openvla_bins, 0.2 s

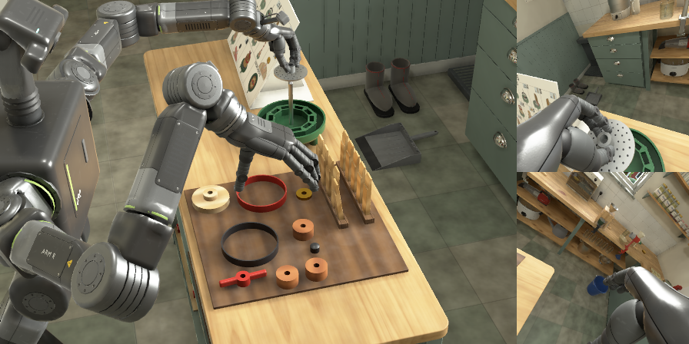R 27 14 1347, 11 82 57, 99 -12 -2, 96, tips 15 -12 123, 21 106 124, 4 106 125, -13 107 122, -28 104 102. L 84 -280 2186, 29 84 47, -53 55 -65, 16, tips 14 -31 124, 24 -61 125, 5 -63 125, -10 -43 56, -22 -42 51. Base. Camera 1357, -4 -79 -62

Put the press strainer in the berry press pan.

128 128 128 128 128 128 255 128 128 128 128 128 128 128 128 128 128 128 128 128 128 128 128 131 130 128 128 128 2 128 128 128 128 128 128 128 128 128 128 128 128 128 128 128 128 128 128
